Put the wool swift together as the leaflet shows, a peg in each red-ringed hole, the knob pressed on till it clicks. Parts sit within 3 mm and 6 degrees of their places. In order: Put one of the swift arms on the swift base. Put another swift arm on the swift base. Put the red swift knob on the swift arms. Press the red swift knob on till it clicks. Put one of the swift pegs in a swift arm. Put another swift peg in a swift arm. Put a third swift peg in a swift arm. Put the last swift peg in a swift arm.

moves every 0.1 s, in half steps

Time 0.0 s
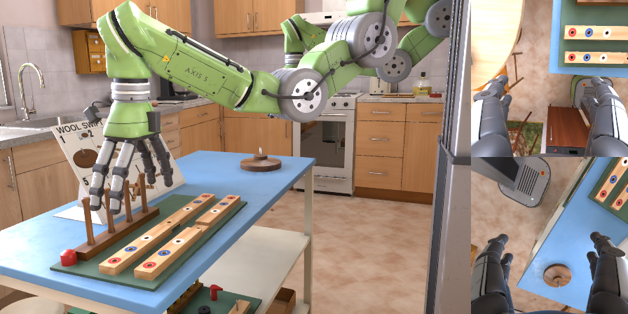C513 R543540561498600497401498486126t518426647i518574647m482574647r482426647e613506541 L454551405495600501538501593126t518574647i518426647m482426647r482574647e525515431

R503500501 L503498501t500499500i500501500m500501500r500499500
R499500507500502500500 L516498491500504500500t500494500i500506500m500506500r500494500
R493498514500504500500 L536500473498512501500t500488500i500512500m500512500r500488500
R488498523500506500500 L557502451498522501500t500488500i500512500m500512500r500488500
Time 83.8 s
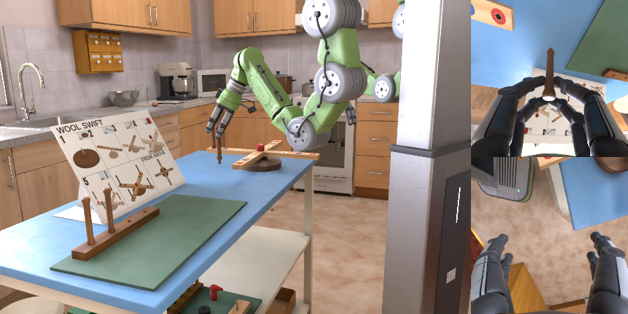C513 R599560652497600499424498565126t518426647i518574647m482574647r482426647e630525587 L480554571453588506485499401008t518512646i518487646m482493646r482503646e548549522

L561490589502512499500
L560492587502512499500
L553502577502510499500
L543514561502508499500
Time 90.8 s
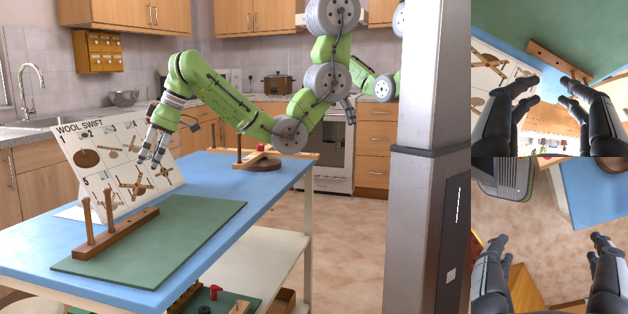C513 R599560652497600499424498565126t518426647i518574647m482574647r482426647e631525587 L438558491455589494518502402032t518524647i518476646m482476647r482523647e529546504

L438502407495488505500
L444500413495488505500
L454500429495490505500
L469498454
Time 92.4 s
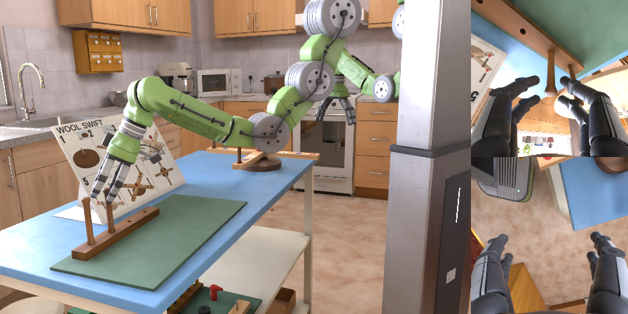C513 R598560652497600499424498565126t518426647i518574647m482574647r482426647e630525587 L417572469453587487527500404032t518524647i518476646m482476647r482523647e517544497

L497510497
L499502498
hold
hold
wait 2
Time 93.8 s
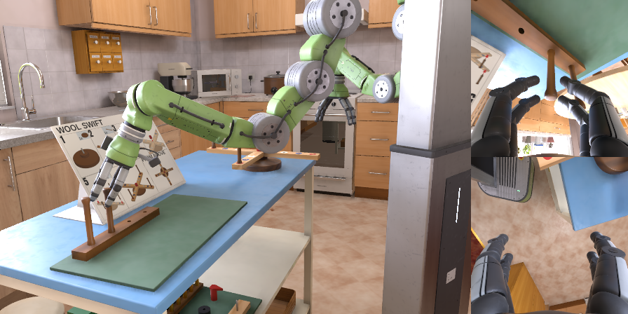C513 R598560652497600499424498565126t518426647i518574647m482574647r482426647e630525587 L417574469453587487527500404031t518523647i518476646m482477647r482523647e517544497

Lm500505500
Lt500495500i500504500m500505500r500494500
Lt500495500i500504501m500505500r500494500
Lt500495500i500504500m500505500r500494500
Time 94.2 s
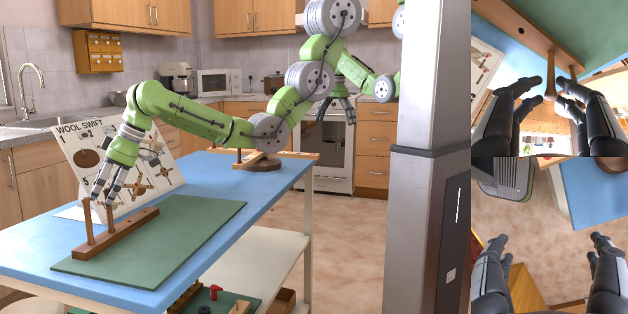C513 R598560652497600499424498565126t518426647i518574647m482574647r482426647e630525587 L417574469453587487527500404019t518516647i518481646m482483647r482516647e517544497

Lt500495500i500505500m500505500r500494500
Lt500495500i500506500m500505500r500494500
Lt500495500m500505500r500494500
Lt500499500i500500499m500505500r500494500
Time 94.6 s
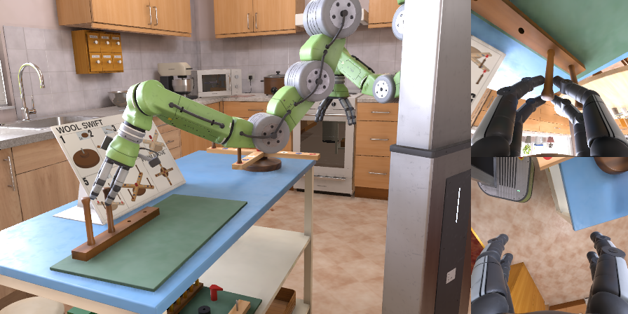C513 R598560652497600499424498565126t518426647i518574647m482574647r482426647e630525587 L417574469453587487527500404011t518512647i518485647m482488647r482509647e517544497

Lt500500499i500500499m500505500r500495499
Lm500505500
Lt500496499i500504499m500503499r500496499
Lt500491498i500510497m500508496r500490496
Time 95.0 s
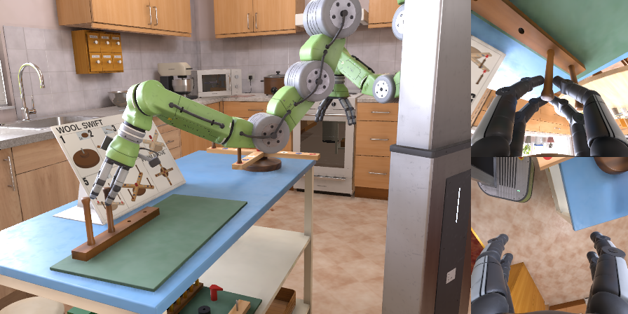C513 R598560652497600499424498565126t518426647i518574647m482574647r482426647e630525587 L417574469453587487527500404011t518511647i518484647m482492647r482506647e517544497

L502496499t500491497i500511496m500508495r500490495
L502488499i500511496m500509496r500490495
L502478499i500512496m500509496
L502466499m500510496
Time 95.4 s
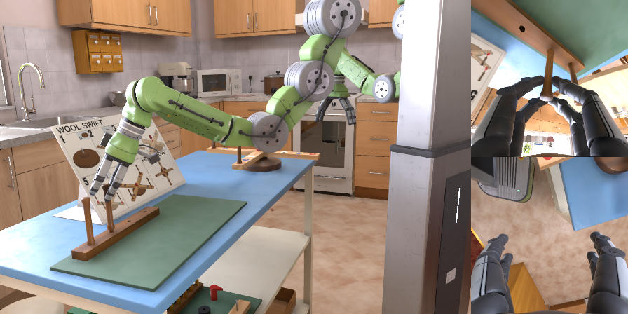C513 R598560652497600499424498565126t518426647i518574647m482574647r482426647e630525587 L417571469453587486527500404009t518510647i518485647m482492646r482504646e516543496

L503456505500502500500t500493497i500513496r500490496
L504452532499508498500t500492496i500513495r500490495
L506460562499516498500m500511495r500489495
L507474589501524498500t500491496i500514495m500512495r500488494
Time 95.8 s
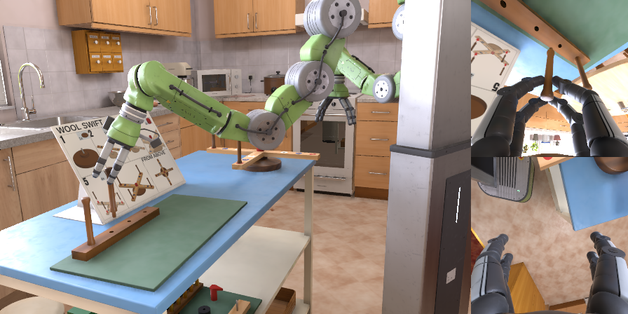C513 R598559652497600500424498565126t518426647i518574647m482574647r482426647e630525587 L417562478452587490520500402009t518510647i518485647m482492646r482504646e515542498

L506486602501528496500t500489496i500516494m500514494r500486493
L506492608499528496500t500488495i500518493m500516493r500484492
L508494610499528498500t500487494i500519492m500517492r500483491
L512494607502530499500
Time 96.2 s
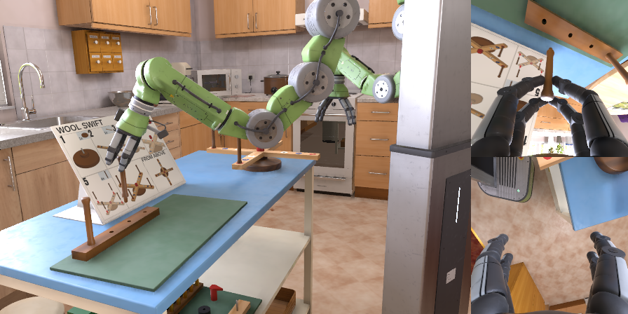C513 R598560652497600499424498565126t518426647i518574647m482574647r482426647e630525587 L418561501453588499499499400008t518510647i518486647m482493646r482504646e515542505

L516494607502530499500t500486494i500520491m500518491r500482490
L520494606502530499500t500486493i500521490m500519490r500481489
L526494605501530498500
L532494603499530498500
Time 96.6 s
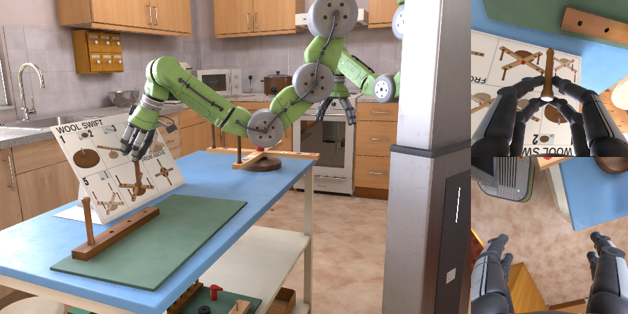C513 R598560652497600500424498565126t518426647i518574647m482574647r482426647e630525587 L423560524455589510477499403008t518510647i518486646m482493646r482503646e517543511

L535492602499532498500
L541492601501532498500
L547492597501530498500
L552494596499530498500
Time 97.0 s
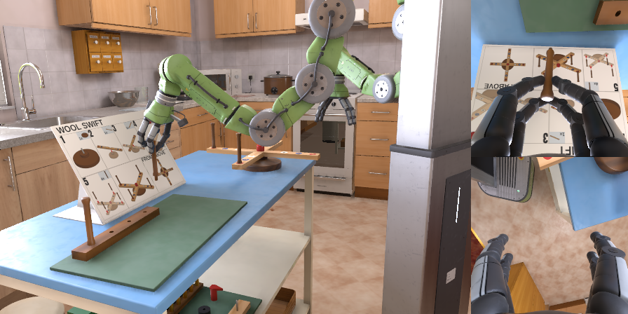C513 R598560652497600499424498565126t518426647i518574647m482574647r482426647e630525587 L431559546460590519456499410008t518510647i518486646m482493646r482503646e520544518

L556494593499532498500
L558494592502532499500
L558494592502532499500
L560494592502532499500
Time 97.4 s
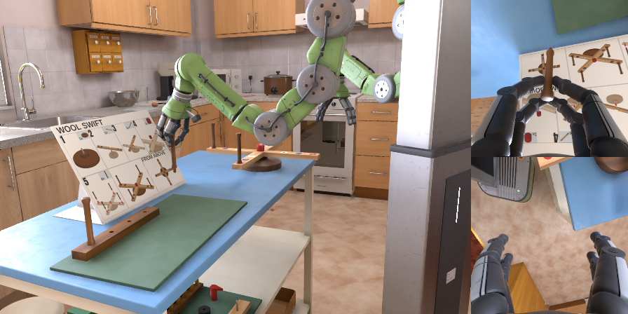C513 R599560652497600499424498565126t518426647i518574647m482574647r482426647e630525587 L443558566465590527436499423008t518510647i518486646m482493646r482503646e524544523

L561492589502532499500
L566494586502532499500
L570494583501532498500
L574492578502534499500
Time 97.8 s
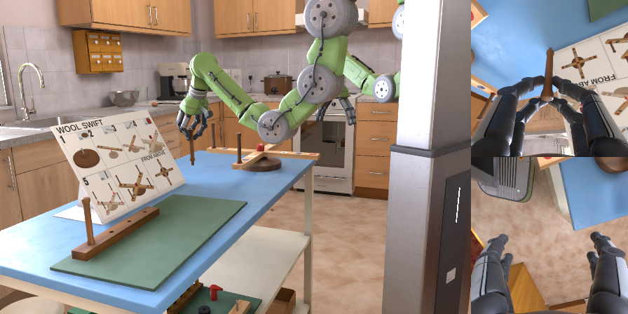C513 R599560652497600499424498565126t518426647i518574647m482574647r482426647e631525587 L457557585473590535420500439008t518510647i518486646m482493646r482503646e528545528

L578492575502534499500
L585494571500534500500
L588494566500534500500
L591492561501534498500
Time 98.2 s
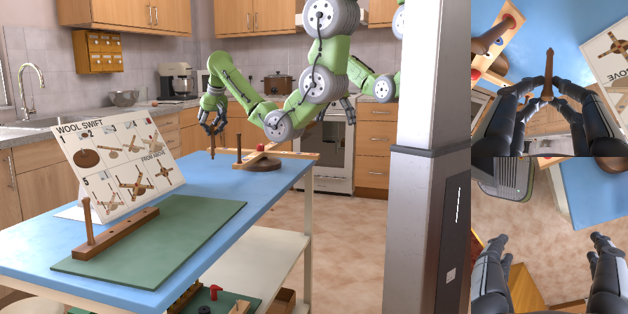C513 R599560652497600499424498565126t518426647i518574647m482574647r482426647e631525587 L476556600482590540408499461008t518510647i518486646m482493646r482503646e533545532

L593492554501534498500
L596494549499534498500
L597494547502534499500
L599494546502534499500
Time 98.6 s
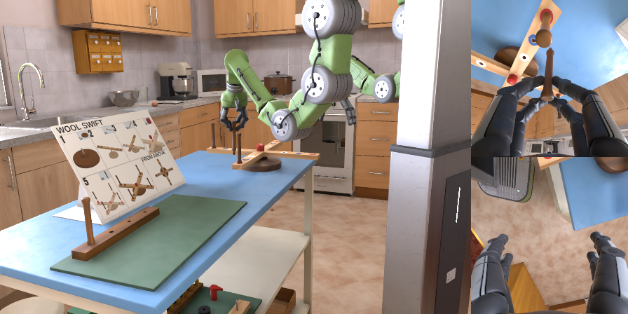C513 R599560652497600499424498565126t518426647i518574647m482574647r482426647e631525587 L496555611493590544401499485008t518510647i518486646m482493646r482503646e538545535

L601494544501534498500
L600492542503534497500
L599494538504534499500
L604494532504534499500
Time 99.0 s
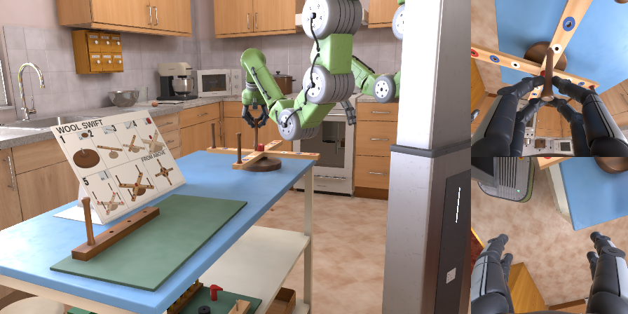C513 R599560652497600499424498565126t518426647i518574647m482574647r482426647e630525587 L518554620504589545400500509008t518510647i518486646m482493646r482503646e543545537

L606492526502534499500
L608492517502536499500
L606494511501536498500
L606494503501536498500
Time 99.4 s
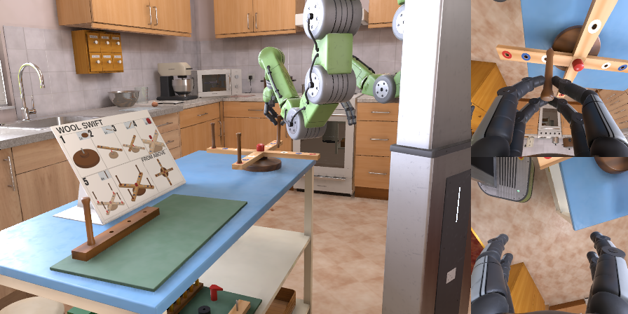C513 R599560652497600499424498565126t518426647i518574647m482574647r482426647e631525587 L541553624516589543406500535008t518510647i518486646m482493646r482503646e549545539

L609494498501536498500
L610492494503536497500
L606494493503534497500
L595504491503532497500
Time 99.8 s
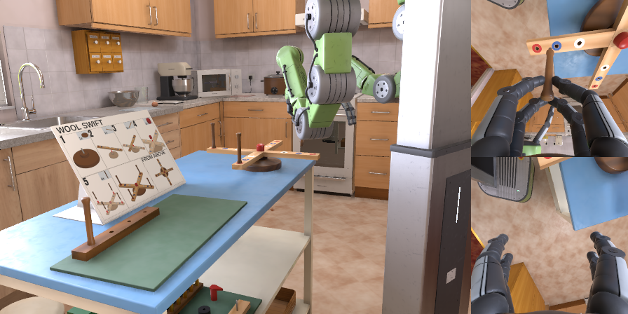C513 R599560652497600499424498565126t518426647i518574647m482574647r482426647e630525587 L564552623527588539418500557008t518510647i518486646m482493646r482503646e555545539

L577516494501526498500
L545526496501514498500
L515528496
L501518496
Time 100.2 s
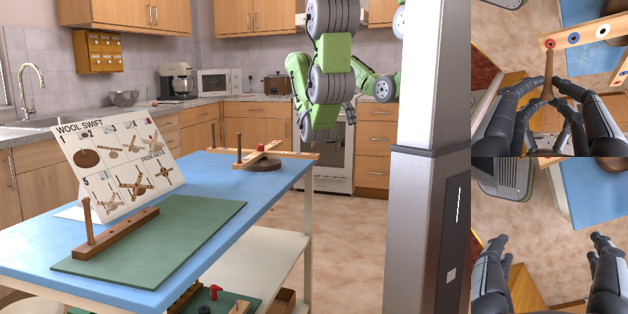C513 R599560652497600499424498565126t518426647i518574647m482574647r482426647e630525587 L572557622531587537423500564008t518510647i518486646m482493646r482503646e558547537

hold
hold
hold
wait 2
L497500497
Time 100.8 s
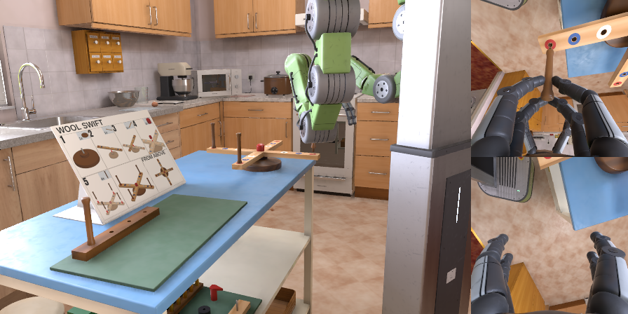C513 R599560652497600499424498565126t518426647i518574647m482574647r482426647e630525587 L572558622532587537423500564008t518510647i518486646m482493646r482503646e557548536

hold
L497500497
hold
hold
hold
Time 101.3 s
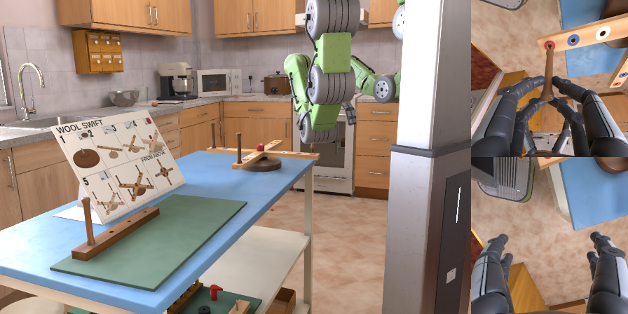C513 R599560652497600499424498565126t518426647i518574647m482574647r482426647e630525587 L572558622532587537423500564008t518510647i518486646m482493646r482503646e557548536

L499500498500502500500
L499502496498502499500
L499504496
L497508497499500498500
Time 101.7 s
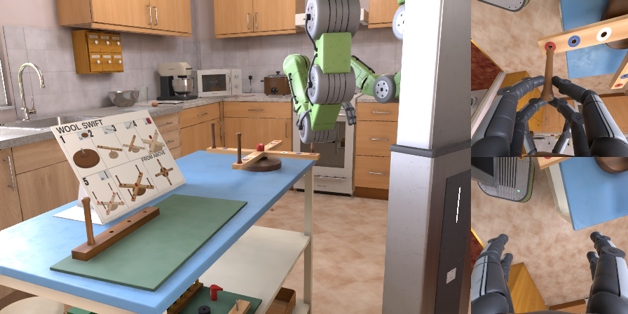C513 R599560652497600499424498565126t518426647i518574647m482574647r482426647e630525587 L571559622533587536424502565008t518510647i518486646m482493646r482503646e557548536

L499510498
L501510498
L501510498
L499510498
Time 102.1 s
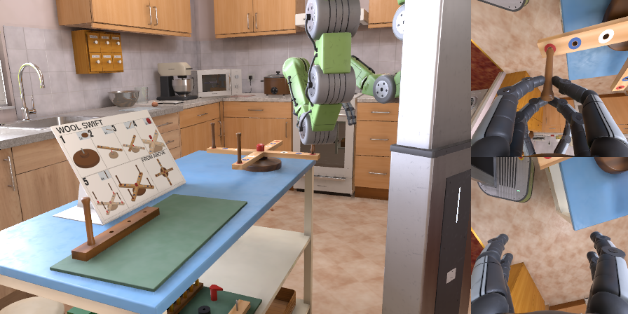C513 R599560652497600499424498565126t518426647i518574647m482574647r482426647e630525587 L571561622533587536424502565008t518510647i518486646m482493646r482503646e557548535

L499510498
L499510498
L499508496
L501506496
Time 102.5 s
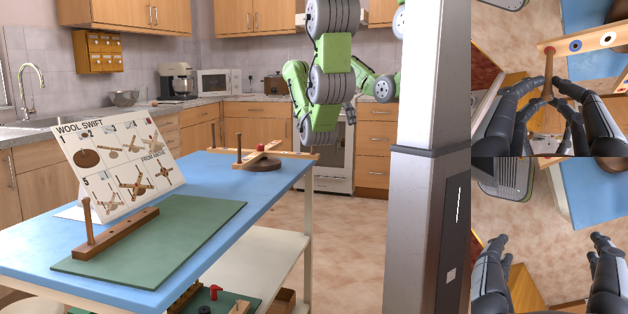C513 R599560652497600499424498565126t518426647i518574647m482574647r482426647e630525587 L571563622533587536424502565008t518510647i518486646m482493646r482503646e557549534

L501504498
hold
L499500498
hold
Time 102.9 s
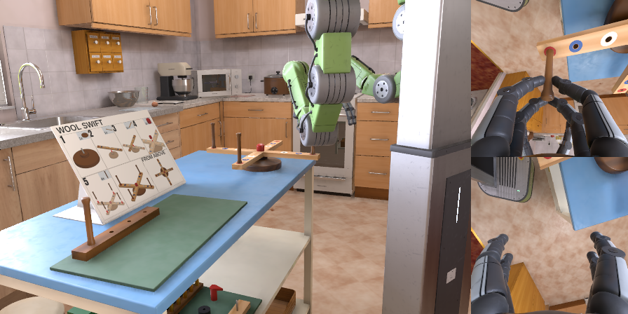C513 R599560652497600499424498565126t518426647i518574647m482574647r482426647e630525587 L571564622533587536424502565008t518510647i518486646m482493646r482503646e557549534

hold
Lt500493498i500511496m500510496r500490496
Lt500499500i500501500m500501500r500499500
Lt500501500i500499500m500499500r500501500
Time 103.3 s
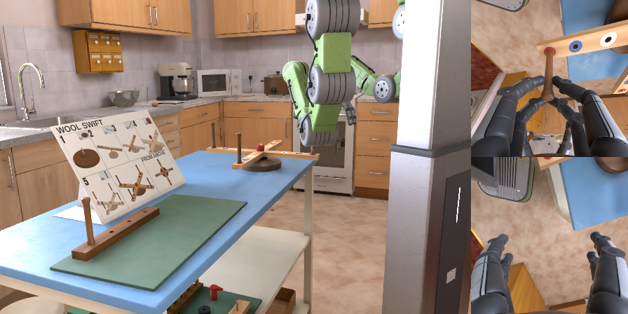C513 R599560652497600499424498565126t518426647i518574647m482574647r482426647e630525587 L571564622533587536424502565010t518511647i518485647m482492647r482505647e557549534

Lt500501500i500498500m500498500r500501500
Lt500502499i500498499m500498499r500502499
Lt500503499i500498499m500498499r500502499
Lt500508499i500492500m500491500r500513500
Lt500511500i500489500m500487500r500517500
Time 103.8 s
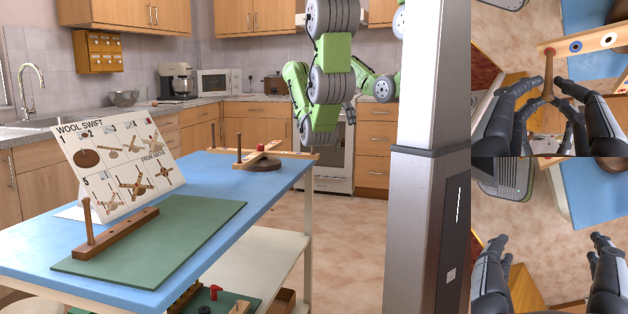C513 R599560652497600499424498565126t518426647i518574647m482574647r482426647e630525587 L571564622533587536424502565018t518515646i518481646m482489646r482508646e557549534

Li500492500
Li500497500r500509500
Li500502500
hold
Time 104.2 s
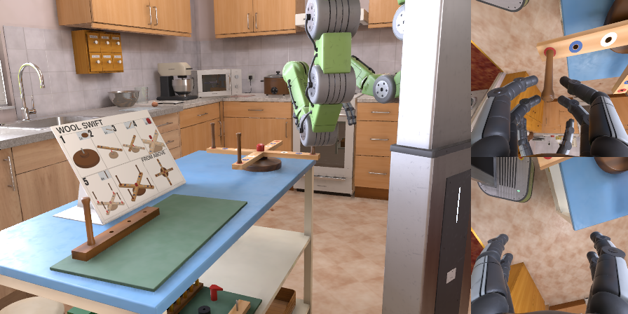C513 R599560652497600499424498565126t518426647i518574647m482574647r482426647e630525587 L571564622533587536424502565033t518524647i518474646m482478646r482523646e557549534

L498494494
L493484487
L479468477498498501500
L462450465498496501500
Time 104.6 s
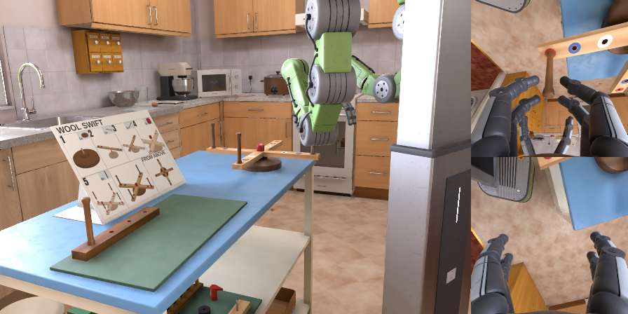C513 R599560652497600499424498565126t518426647i518574647m482574647r482426647e630525587 L569561620533587536423502564032t518524647i518476646m482477646r482523646e557549533

L444448461497488503500
L428462463491476506500
L420476470489468507500
L417484475490464509500
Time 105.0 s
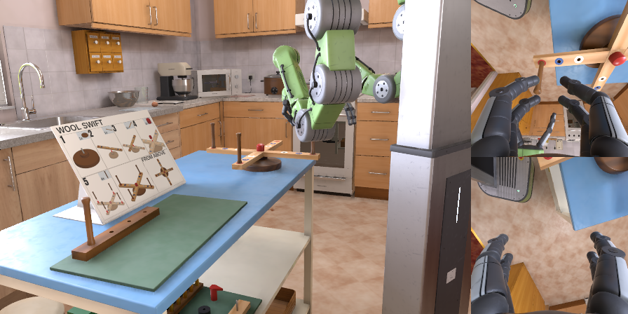C513 R599560652497600499424498565126t518426647i518574647m482574647r482426647e630525587 L555553613525590537415502552032t518524647i518476646m482477646r482523646e554545532

L417486475490464509500
L419488474492464510500
L419488474494462510500
L418486472494462510500
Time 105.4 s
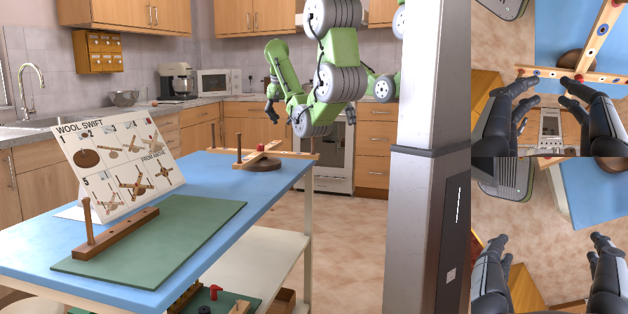C513 R599560652497600499424498565126t518426647i518574647m482574647r482426647e630525587 L537550608509593536404499528032t518524647i518476646m482477646r482523646e552541529

L417486468496462509500
L416488464496462509500
L416488458498462507500
L417490454498462507500
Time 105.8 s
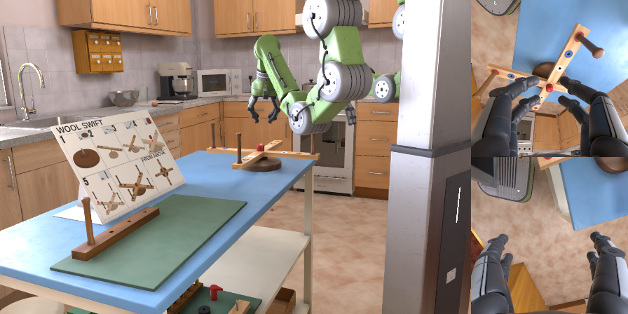C513 R599560652497600499424498565126t518426647i518574647m482574647r482426647e630525587 L519547600495594535400494501032t518524647i518476646m482477646r482523646e550539527

L418492447498460507500
L418492439497460505500
L418492433497462503500
L420494426499464502500
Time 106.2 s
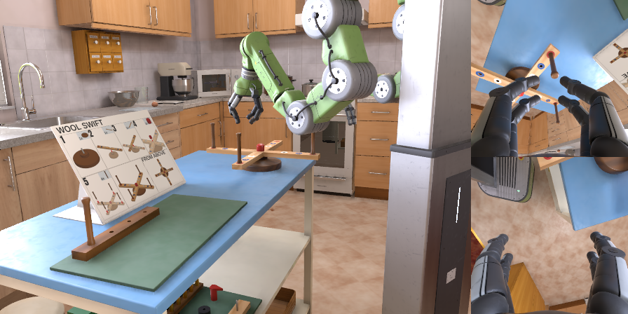C513 R599560652497600499424498565126t518426647i518574647m482574647r482426647e630525587 L501546588483594530404492473032t518524647i518476646m482477646r482523646e548538524

L425496421498464501500
L428498416496464501500
L429500413496466501500
L431498413496466501500
